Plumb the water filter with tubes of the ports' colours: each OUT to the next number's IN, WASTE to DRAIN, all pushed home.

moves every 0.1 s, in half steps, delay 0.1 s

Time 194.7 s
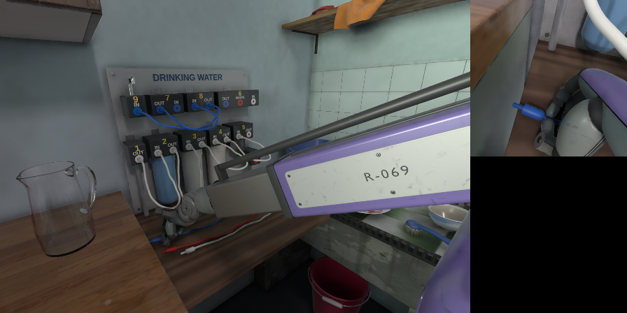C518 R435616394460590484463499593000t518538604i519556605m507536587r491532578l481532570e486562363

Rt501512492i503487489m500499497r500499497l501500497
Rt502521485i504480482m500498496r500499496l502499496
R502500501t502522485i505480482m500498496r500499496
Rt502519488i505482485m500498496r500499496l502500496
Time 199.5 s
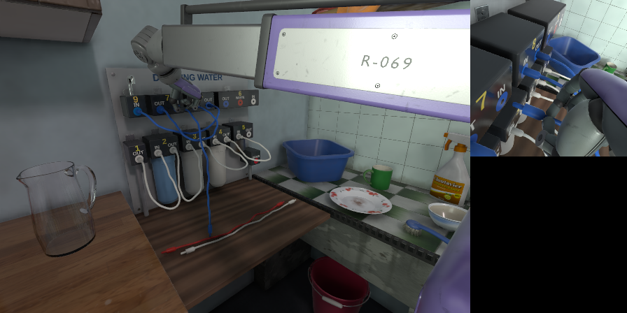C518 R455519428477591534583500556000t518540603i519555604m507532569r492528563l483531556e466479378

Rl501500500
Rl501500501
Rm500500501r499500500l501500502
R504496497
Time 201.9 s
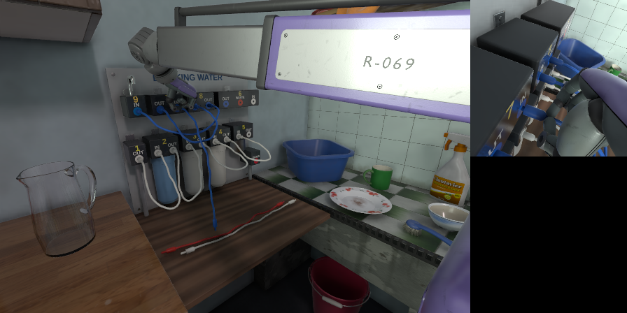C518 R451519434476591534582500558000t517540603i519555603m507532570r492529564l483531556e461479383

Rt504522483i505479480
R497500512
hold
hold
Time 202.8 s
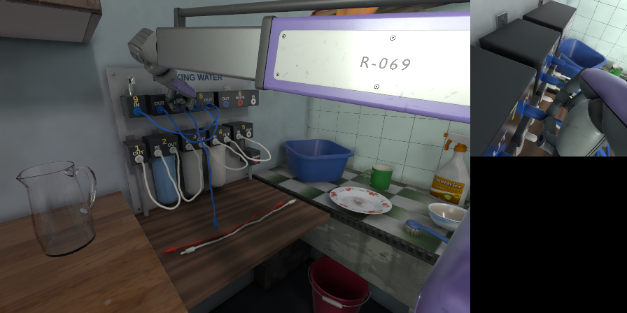C518 R450519434476591534582500558000t517540603i520555603m507532570r492529564l483531556e461479383

Ri504482484r500500499
Rt504520485i505480482
hold
Rt502513491i503487489m500500503r499500503l500500502
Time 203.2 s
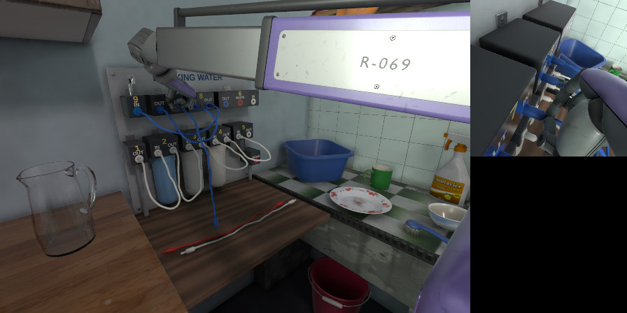C518 R451519434476591534582500558000t517540603i520555603m507532570r492529564l483531556e461479383

Rt501499498i500502498m500501506r499501506l500500509
Rt500489501i498512501m500502511r499502512l500501512
Rt501488502i498514502l500501508
Rt500488503i498513503r500502507l500501504
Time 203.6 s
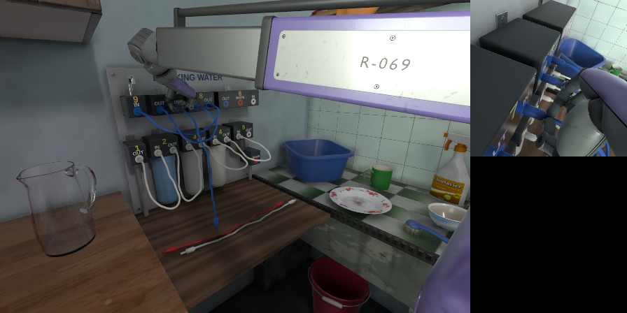C518 R451519434476591533582500558000t517535603i519561603m507533578r491530573l483531565e462479383

Rt500495501i499504501m499501503r500501503l500501502
Rt500499500m499501503l500501504
hold
Ri500499500m500501503
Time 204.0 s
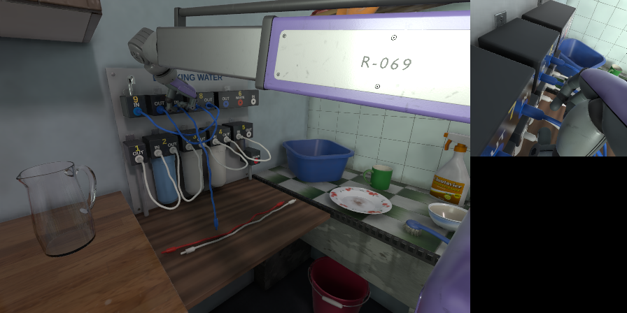C518 R451519434476591534582500558009t518528604i517568605m506534583r491532578l482532569e462479383

R504494497m500501503
R508478493m500501503
R517464483499502502500m500501502
R533464463492504507500
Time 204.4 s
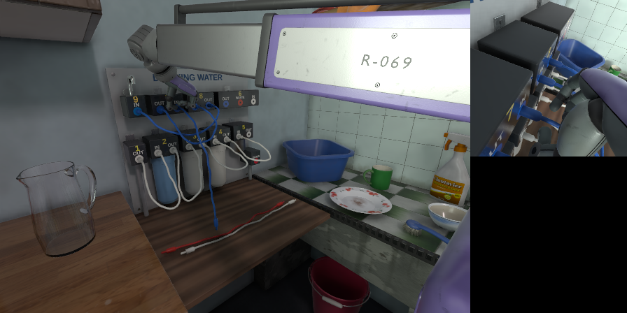C518 R452516432476591533582500557009t518528604i517568605m506535586r491532579l482532570e463476381

R548478445485508513500m500501501
R562496430477514520500
R569512424473520525500
R570528422470524526500l500500501
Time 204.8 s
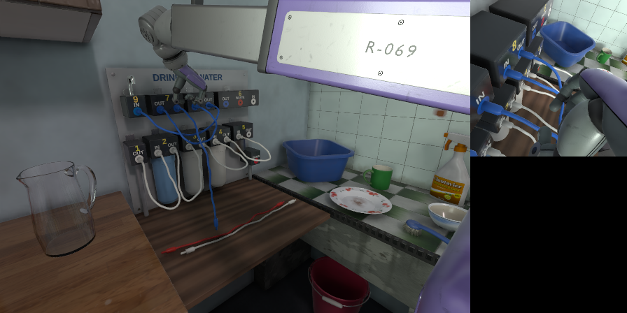C518 R463515419467591523586519548009t518528604i517568605m506536587r491532579l482532570e476471375

R565536427468524525500
R562544434468526527500
R558548439466528526500
R552554445464530525500
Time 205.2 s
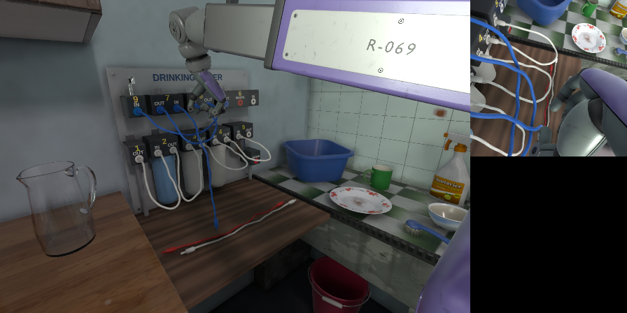C518 R475523404453587511587544525009t518528604i517568605m506536587r491532579l482532570e493474371

R547558451464532525500
R542562458464534525500
R539564465465534523500
R533568471465534523500
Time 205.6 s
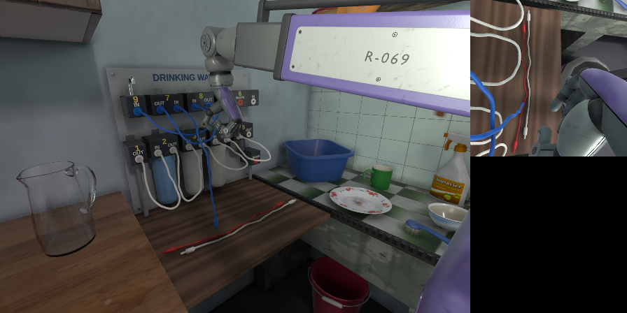C518 R482536395439579504579561492009t518528604i517568605m506536587r491532579l482532570e507483373

R529570476465534523500
R522570482466534521500
R519572487464534521500
R515574492464534521500
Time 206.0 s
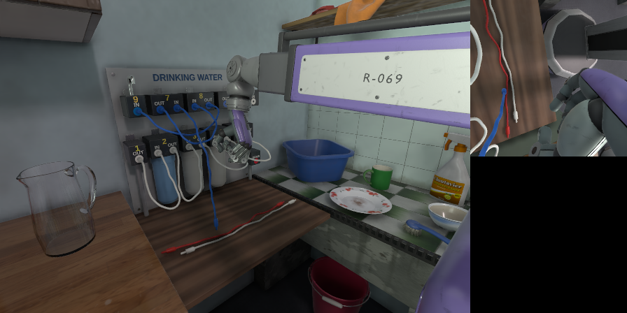C518 R486550391428569502563566458009t518528604i517568605m506536587r491532579l482532570e518498377

R512576497464536521500
R508576502465536519500
R505576504465536519500
R498576508465536519500
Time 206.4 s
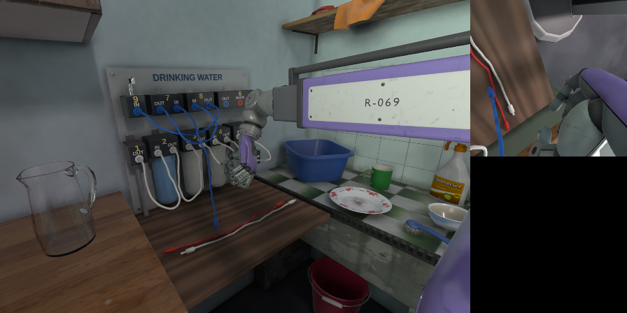C518 R487566391420559505538558428009t518528604i517568605m506536587r491532579l482532570e527516384

R497576512465534519500
R492576516465534519500
R490572517466534520500
R487562518469532519500
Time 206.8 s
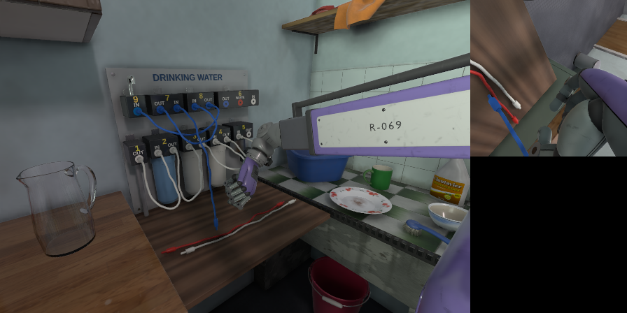C518 R485582394414550512510541409009t518528604i517568605m506536587r491532579l482532570e534536390

R487552518473528516500
R489538515477522511500
R489524508483516508500
R495510502491508505500
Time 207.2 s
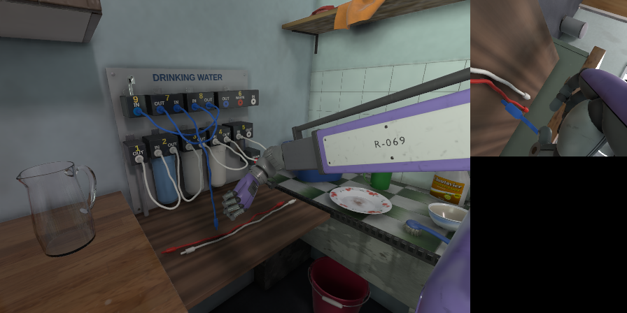C518 R482591397413545519492524403009t518528604i517568605m506536587r491532579l482532570e536549393

hold
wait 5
R500498500
hold
hold
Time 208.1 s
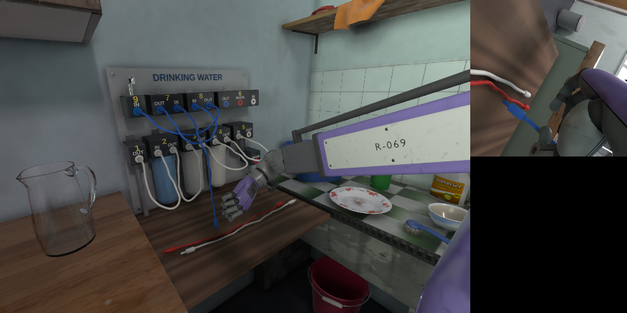C518 R482591397412544519491523403009t518528604i517568605m506536587r491532579l482532570e536550393

R498502499
R490512502501500498500t500504500i501496500
R480522504t500505500i501495500
R475526506499500497500i501495499
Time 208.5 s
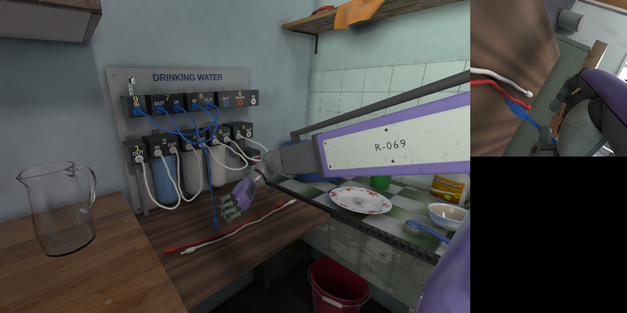C518 R480594398413545519491524403005t518530604i518565605m506536587r491532579l482532570e534552393

R475526506499500497500t500505498i501495497m500500499r500499498l500500499
R478520505t500498500i500499500m500501500r500500499l500500501
R483512503t499500500m500500501l500500501
R490504502t500502499i500496499m500499499r500500498l501500500
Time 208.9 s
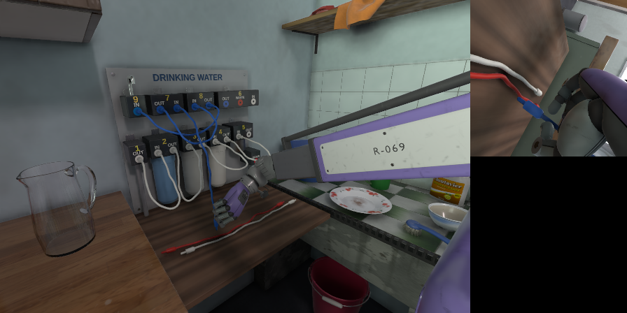C518 R475598399413546519491523403002t518532604i519562605m506537587r491532578l482532570e529555395

Rt500499500i500501500m500500501r500500499l500500501
Rt500500501
Rt500499501m500501501
hold
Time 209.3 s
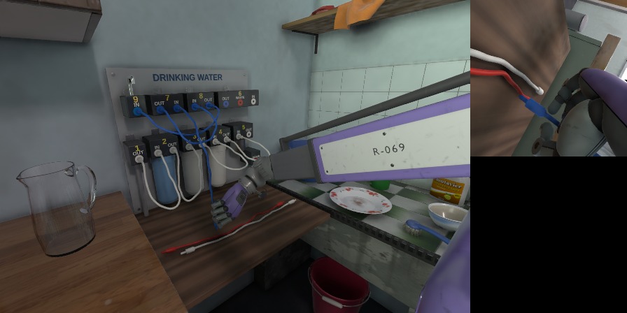C518 R474598399413546519491523403002t518533604i519563604m506537587r491532578l482532570e528555395

Rt500503500i500496500
Rt500505500
Ri500495499
Ri501495499
Ri501495499
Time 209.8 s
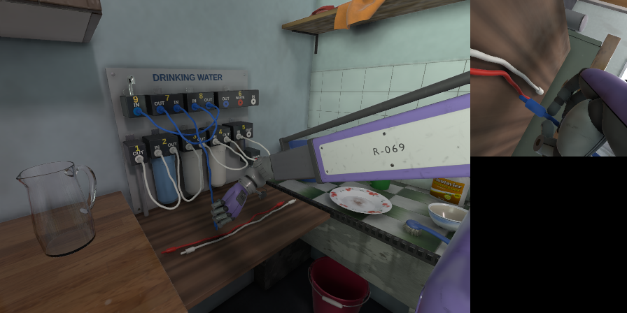C518 R474598399413546519491523403000t517537604i519559604m506537587r491532578l482532570e529555395

Rt500502500
Rt500503500i500495498
Ri501494497
Rt500501500
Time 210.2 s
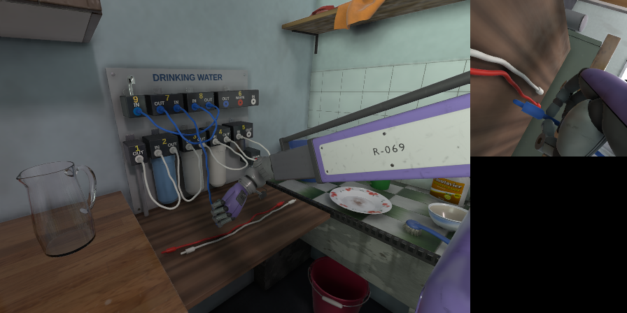C518 R474598399413546519491523403000t517538605i519556605m506537587r491532578l482532570e529555395

Rt501508495i502490493m500499498r500499498l501500499
Rt503518487i504483485m500498496r500499496l502500497
Rt504524481i505478478m500498496l502499496
Rm500498496r500499496l502499496
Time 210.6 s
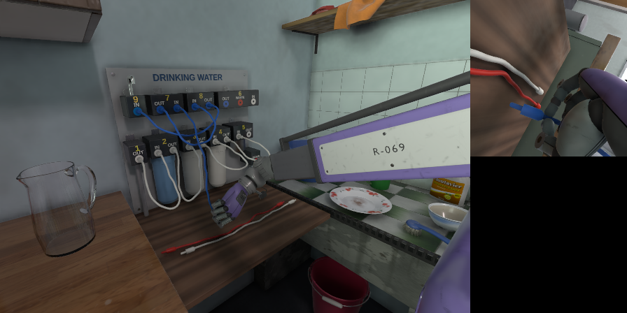C518 R474598399413546519491523403000t518539604i521555604m506535585r492531576l482532568e529555395

Rm500498496r500499496l502499496
R503492499502500501500m500498496r500499496l501499496
R503480499506498505500m500499496r500499496l501499496
R505464498513496510500m500499496r500499496l501500496
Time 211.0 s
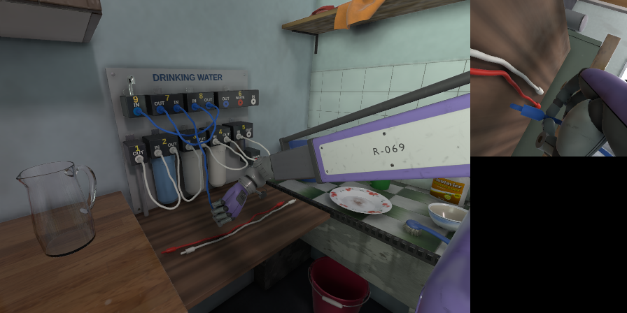C518 R474597399413545519491524403000t517539604i519555604m507533580r492530572l483530563e529554395

R508450497518492513500m500499496r500499496
R511442494521490516500m500499496r500499496l501500498
R511444494521490516500m500499496r500499496l500501498
R508458497515494511500m500499496r500500496
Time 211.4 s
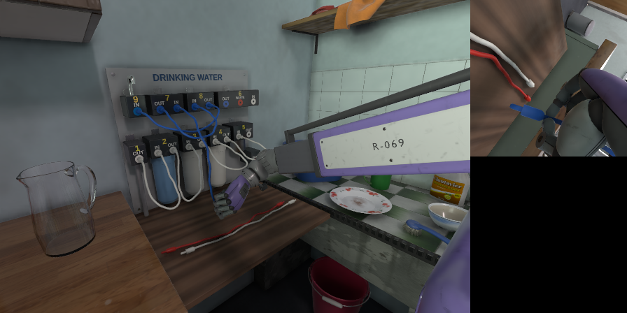C518 R476587398408534519494536407000t517539604i519555604m507532575r492529568l484530559e533547392

R503478499m500500497r500500496l500501499
Rm500500497l500501499
Rm500501498r500500497
R503500499m500501498
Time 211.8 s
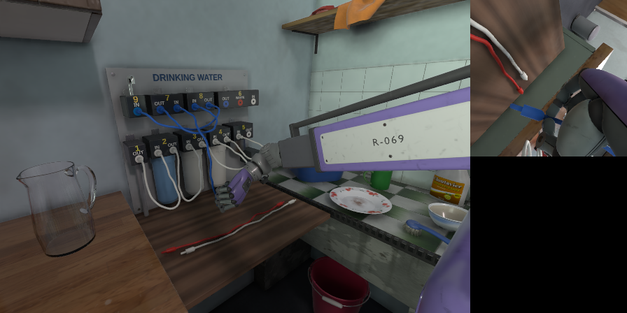C518 R476583398407530519494540408000t517539604i519555604m507532571r492529564l483531556e533545391

R503500499502500501500
hold
R503494499502498501500
R505478498507494503500
R508456497514490507500
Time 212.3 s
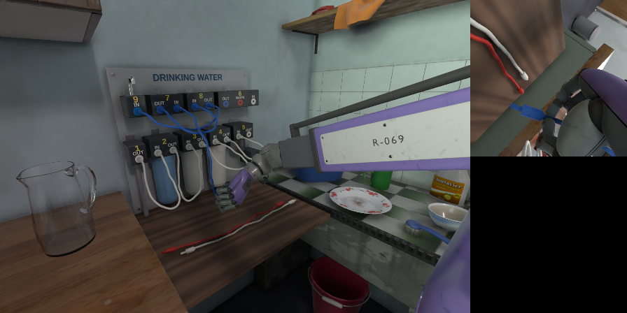C518 R476582398406529519495541409000t517539604i519555604m507533570r492529564l483531556e534544391

R511434501522484510500
R515418505527480513500
R518408513533478514500
R521404521538474513500
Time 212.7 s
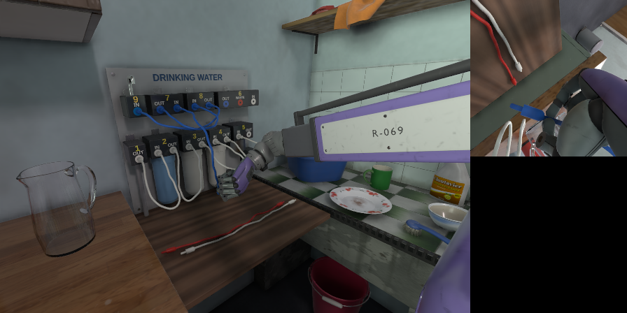C518 R479568398403520511502556417000t517539604i519555604m507533570r492529564l483531556e536531392

R522406533539474512500
R523408544539474512500
R525414556539474512500
R527418566540474510500
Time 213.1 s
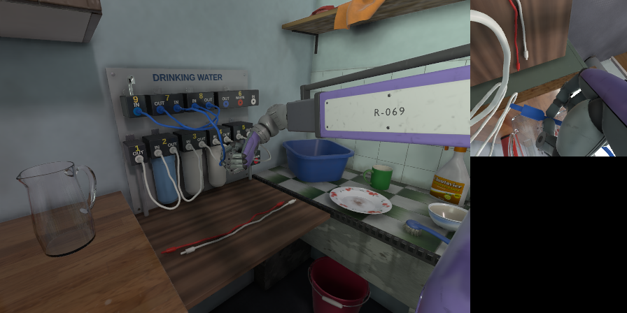C518 R483548405401511497510577437000t517539604i519555604m507533570r492529564l483531556e539515400

R528422573538476509500
R527426579537478506500
R528432591537480506500
R526438594535480505500
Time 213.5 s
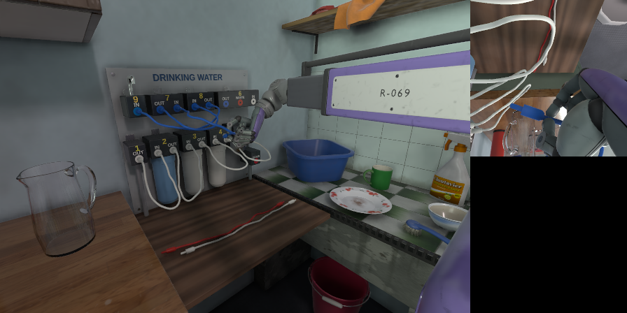C518 R489533421402509482515591462000t517539604i519555604m507533570r492529564l483531556e542500415

R527440601533482505500
R525446602530484503500
R519454600525488503500
R511464589519492502500
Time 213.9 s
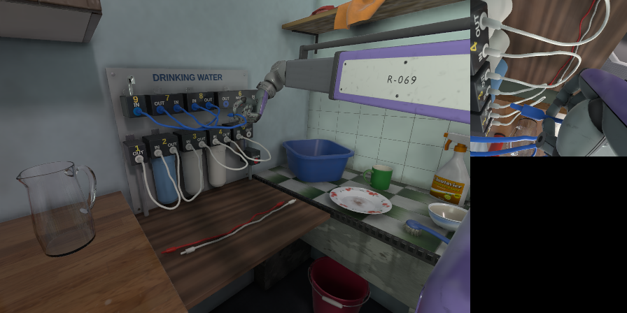C518 R494521442405512471516598486000t517539604i519555604m507533570r492529564l483531556e545489434

R503476570510496502500
R496484551
R494490526502500501500
hold
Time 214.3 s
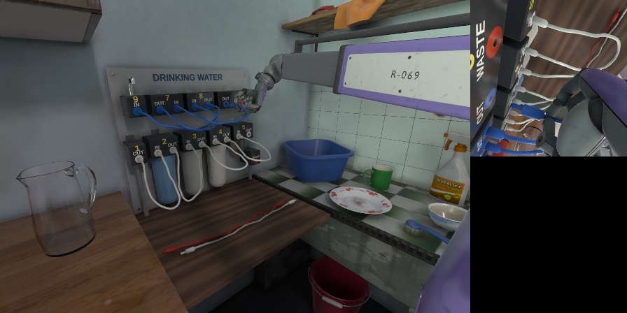C518 R494517455406513469516599493000t517539604i519555604m507533570r492529564l483531556e544485445

hold
hold
hold
hold
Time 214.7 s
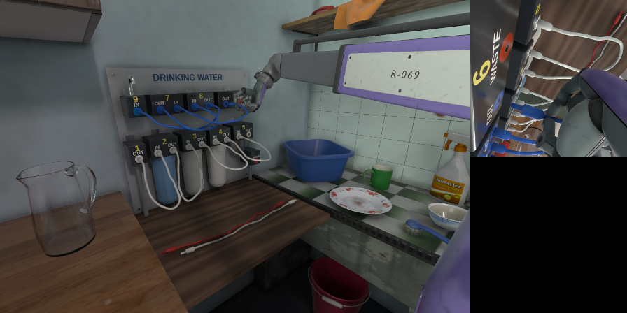C518 R494517456406513469516599493000t517539604i519555604m507533570r492529564l483531556e544485445

hold
hold
R504498497
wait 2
R501498498
hold
R496498503502502501500
R490498511504502502500
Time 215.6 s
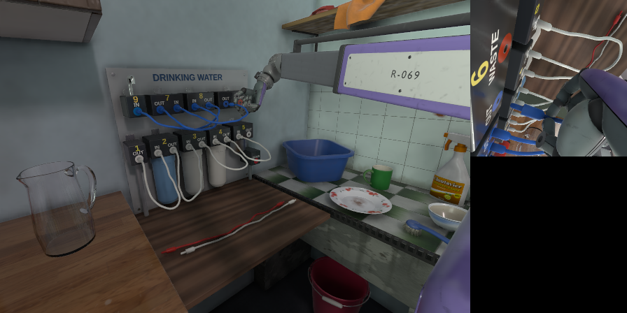C518 R494517456406513469515599494000t517539604i519555604m507533570r492529564l483531556e544485445

R488498516504502502500
R491498515
R491498514
R490498511
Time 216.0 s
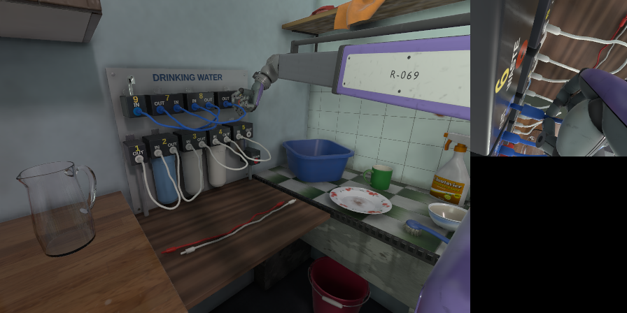C518 R492517459405512470515599495000t517539604i519555604m507533570r492529564l483531556e542485448

R490498513
R490498513
R488500516
R486500516
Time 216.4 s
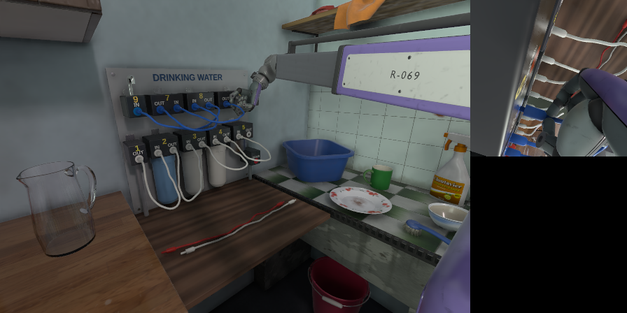C518 R490517461405512470515599495000t517539604i519555604m507533570r492529564l483531556e540485450

R486500516
hold
hold
hold
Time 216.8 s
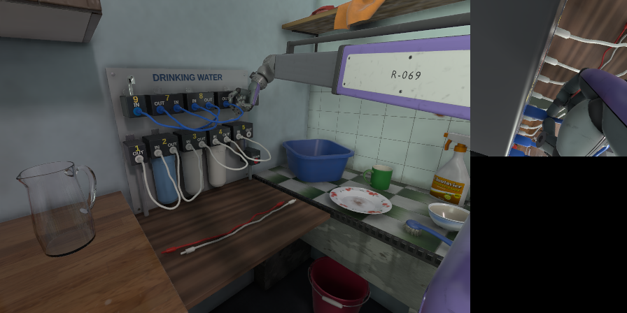C518 R489517462405512471515599495000t517539604i519555604m507533570r492529564l483531556e540485451

R499500502
R504500495
hold
R501498498
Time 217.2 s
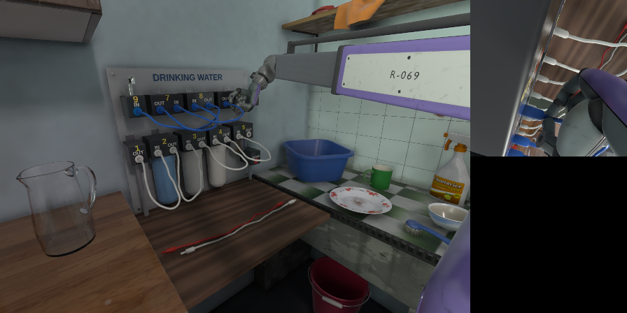C518 R490517462405512471514599495000t517539604i519555604m507533570r492529564l483531556e540485450

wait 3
Rt503521484i505480482m500500501r499500500l500500502
Rt502510493i502491492m500501507r500500503l501499505
Rt500495499i499506499m500502512r499502510l500500511
Rt500489502i498512501m500503513r500501508l500501509
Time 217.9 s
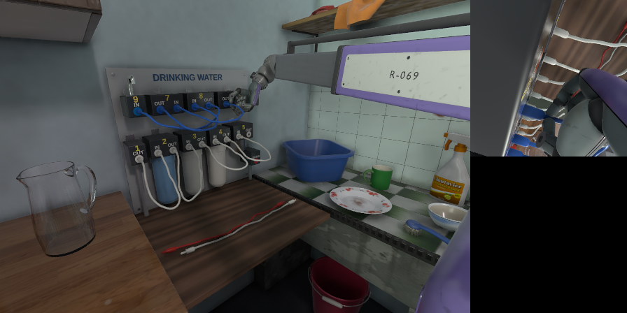C518 R490517462405512470515599495000t518539603i520556604m507533574r492529566l483531559e540485450

Rt500487503i497513502m499503511r500501505l500501506
Rm500501503r500501503
Rt500497499i499503500m500501503r500501503l500501502
Rt500501498r499501503l500501502
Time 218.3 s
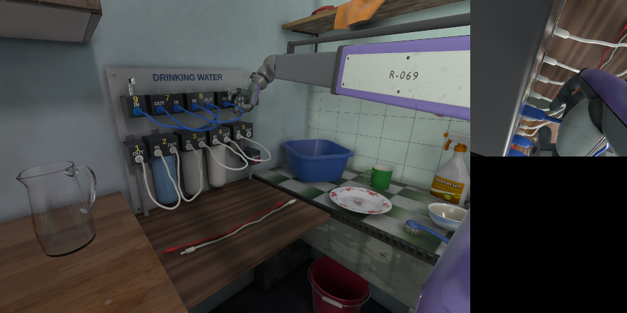C518 R490517462405513470515599495011t518527606i518568605m506536585r492530575l482531566e540485450

Ri500499500r499501503l500501502
Rl500501502
R511496501
R528494506
R547496498503498499500l500500501
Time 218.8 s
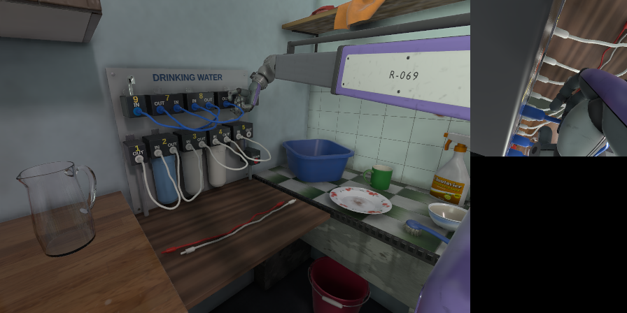C518 R491517462405513470515599495009t518528604i517568605m507536587r491531578l482533569e542485451

R561506478508494497500
R561518449514490493500
R554530424523484489500
R542540407527480486500l500500501
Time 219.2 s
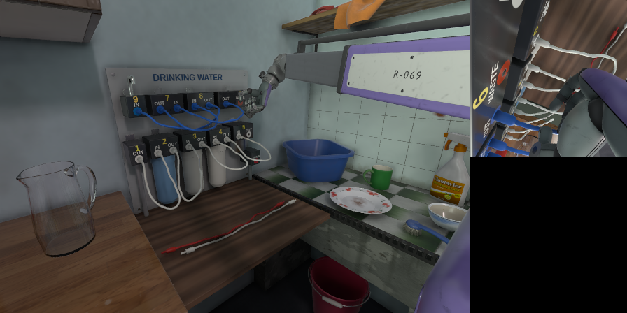C518 R503520456407518467518598503009t518528604i517568605m507536587r491532578l482533569e551486441

R531546402528478487500
R517550402528478487500
R506554403530478488500
R496556405530478488500
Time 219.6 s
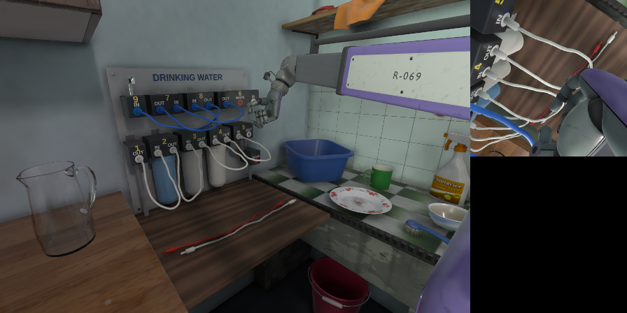C518 R508530436415534459524593527009t518528604i517568605m507536587r491532578l481533570e551491418

R486558407530476488500
R478560410530476488500
R469564415532476488500
R460566420531476490500
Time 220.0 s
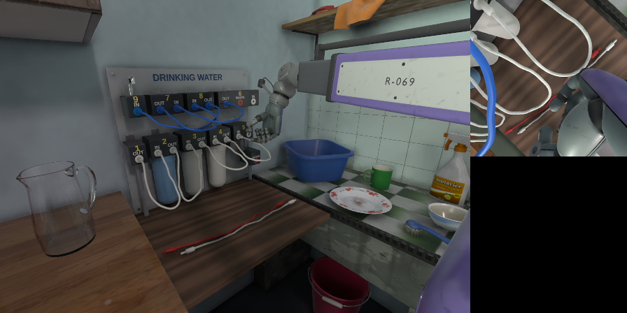C518 R505544417426550455525583550009t518528604i517568605m507536587r491532578l481533570e544499396

R453566425531476490500
R448568431531476490500
R444568436531476490500
R438570440530476492500
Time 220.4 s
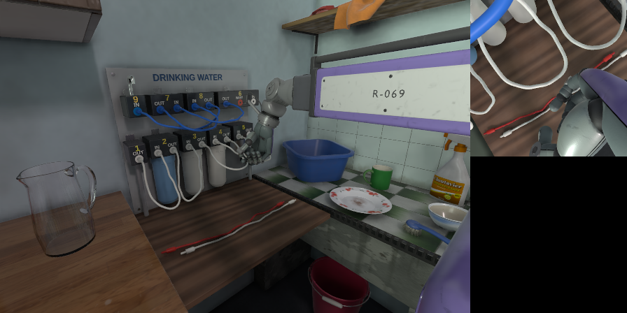C518 R495559402438565456519567572009t518528604i518568605m507536587r491532578l481533570e534509377

R435570445530476492500
R432572452530474492500
R427574457530474492500
R426574465528476491500
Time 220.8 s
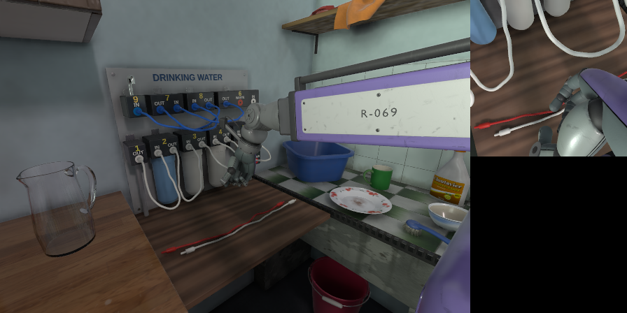C518 R482575391451578461508549587009t518528604i517568605m507536587r491532579l481533570e521521364

R423574471528474491500
R421574476528474493500
R421576480528474493500
R427572486526474492500
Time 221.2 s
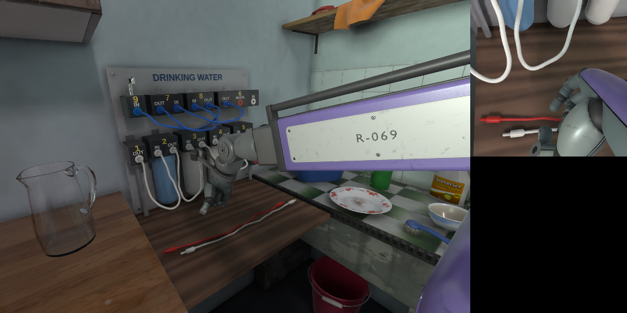C518 R466591385462587469493530595009t518528604i517568605m507536587r491532579l481533570e506535356

R435568494526474492500
R448556498523478493500
R464544501519482493500
R482526500511490496500
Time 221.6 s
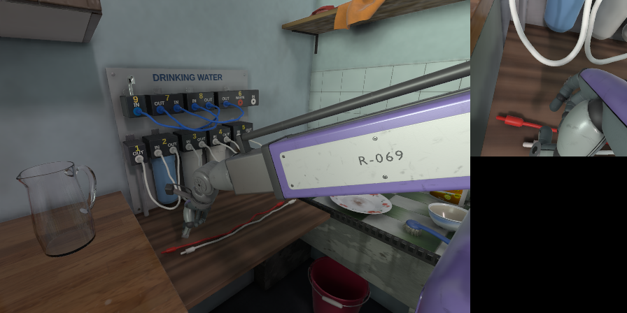C518 R453604384472594479477514596009t518528604i518568605m507536587r491532579l481533570e495546354

R494510499504496500500
hold
hold
R504498502500500500500
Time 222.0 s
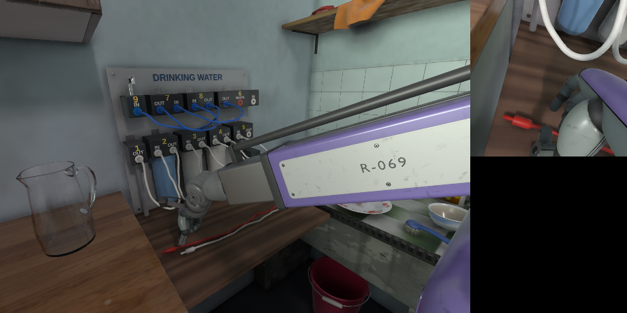C518 R452607384474595482474511596009t518528604i518568605m507536587r491532579l481533570e494548353

R502500501t500501501i500498500
R500512500498500504500t500505500i501495499
R498526499497500507500t500502500i500499500l501500501
R498534499496498509500t500506497i501494497m500499498r500499498l501500499
R497532496497498507500t500499500i500499500m499500500r500500499l501500501
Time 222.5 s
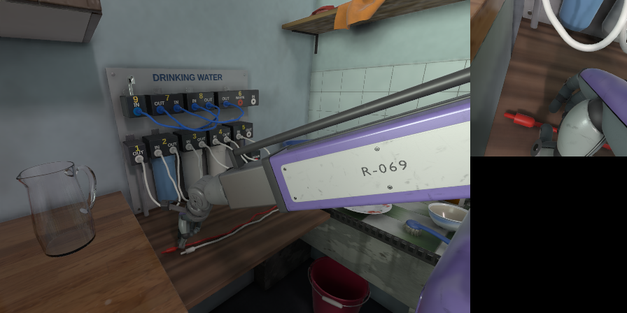C518 R451612384471593480473512595004t518532603i518564605m507536586r491531578l482532570e495552354

R498526495t500501501i500498500l500500501
R497520496499500502500t501504499i501494498m500500499r500500498l501500500
R499512497t500499500i500500501m500500501r500500499l500500501
Rt500502499i500498499
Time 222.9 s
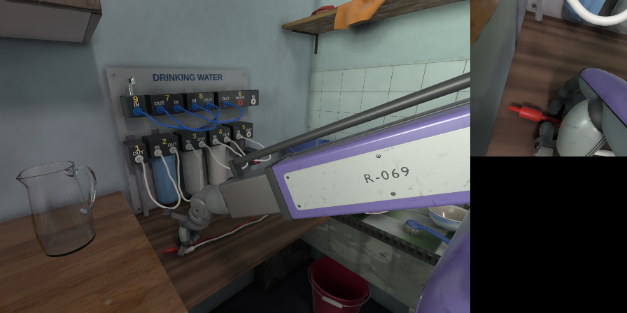C518 R450616383469593479472512595000t518535603i519559603m506536586r491532578l482532570e494557354

Rt499498501i499503501
Rt499499502i499504502
hold
Rt499502501i500498501
